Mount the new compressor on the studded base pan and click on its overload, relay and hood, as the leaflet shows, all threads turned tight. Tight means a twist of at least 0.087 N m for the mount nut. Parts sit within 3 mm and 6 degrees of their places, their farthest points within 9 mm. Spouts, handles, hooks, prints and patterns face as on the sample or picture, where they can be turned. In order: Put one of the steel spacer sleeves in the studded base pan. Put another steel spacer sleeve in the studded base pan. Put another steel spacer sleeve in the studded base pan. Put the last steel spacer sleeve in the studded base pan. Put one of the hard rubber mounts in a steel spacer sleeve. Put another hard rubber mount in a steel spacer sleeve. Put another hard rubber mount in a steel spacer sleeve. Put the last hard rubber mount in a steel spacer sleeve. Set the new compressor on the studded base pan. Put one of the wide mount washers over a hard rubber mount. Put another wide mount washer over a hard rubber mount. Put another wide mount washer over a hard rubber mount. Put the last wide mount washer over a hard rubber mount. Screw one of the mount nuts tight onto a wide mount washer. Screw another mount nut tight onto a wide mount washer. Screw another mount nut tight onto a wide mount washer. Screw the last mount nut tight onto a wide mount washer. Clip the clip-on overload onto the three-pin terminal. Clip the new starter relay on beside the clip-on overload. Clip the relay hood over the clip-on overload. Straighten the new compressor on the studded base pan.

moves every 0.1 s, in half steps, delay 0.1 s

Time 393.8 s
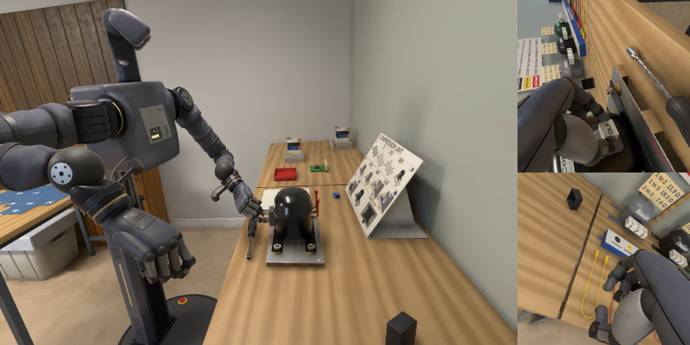C519 R451578350499600500596501472010t517529606i517565608m506543575r490540566l478539560e348519361 L491614465577563490513500599009t513470624i515436626m506456566r490458559l478460554e448589572

Lt505477492i505526490
Lt505476492i504527489
L490498502t503484495i497515493
L504498497t500502501i496492503m500500501r500500501l500500501
L512502497t500514503i497481506m500501504r500500502l500501502
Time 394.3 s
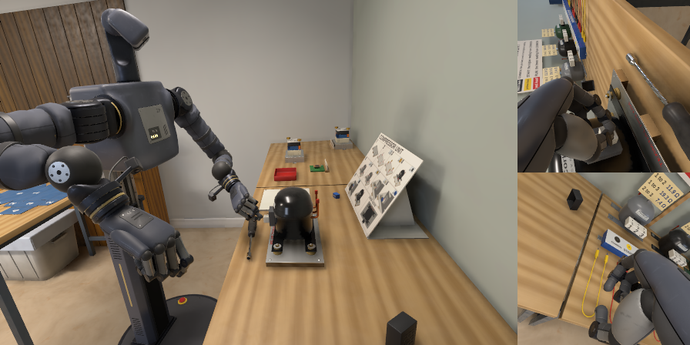C519 R450578350500600500596500472010t517529606i517565608m506543575r490540566l478539560e348519361 L488614465576564490513500599000t514461622i520452621m506455567r490458559l478460554e448589572

L504500500t501521502i499473505m500501505r499499503l501502503
L495496506t500525502i497476503m500501505r499499503l501502503
L475488519500498500500t500519500i497486500m500500504r500500502
L461482535500496500500t500506500r500500502l500500502e478498532
L475484561500494500500e480484555
